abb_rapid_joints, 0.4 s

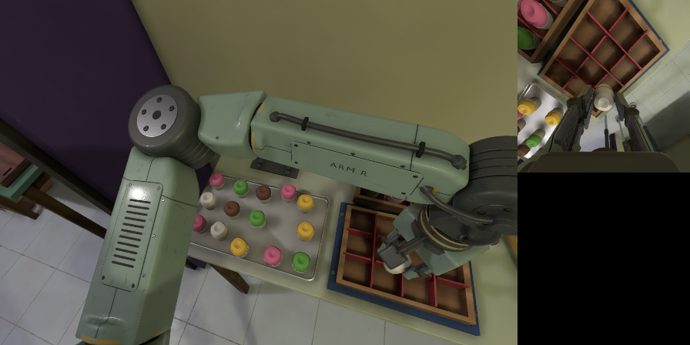R joints -15 108 82 110 -109 -91 -49, 553 -308 121, 0 1 -100, -74 -67 0, 37. Torso joints 616. Base. Camera 381 -157 584, 50 27 -82, 31 -94 -12
MoveAbsJ [-14.5,107.6,82.0,110.4,-109.3,-91.3,-49.3], vmax, fine, tool0;
g_MoveTo 37.2;
Set_torso [616.2];
Set_base [0.0,0.0,0.0];

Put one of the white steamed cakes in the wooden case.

MoveAbsJ [1.8,107.4,87.6,97.8,-107.5,-90.2,-54.6], vmax, fine, tool0;
g_MoveTo 37.0;
Set_torso [617.0];
Set_base [-0.1,0.0,0.0];
